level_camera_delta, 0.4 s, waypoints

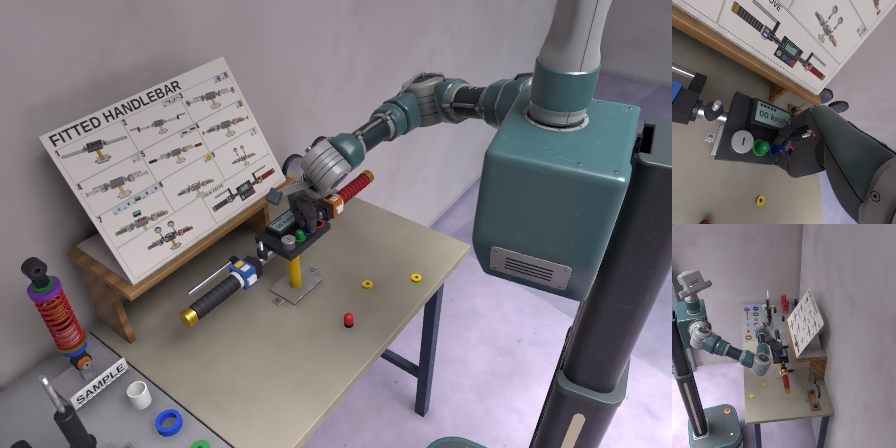R -85 730 922, 10 99 3, -53 3 85, 8, tips 16 35 125, 23 57 125, 7 57 125, -10 43 56, -22 42 51. Base. Camera 924, -2 62 78, 100 3 0

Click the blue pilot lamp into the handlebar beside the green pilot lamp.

R506523497499500496492t503530487i498488496m498486493r500500500l500500500 B500500500
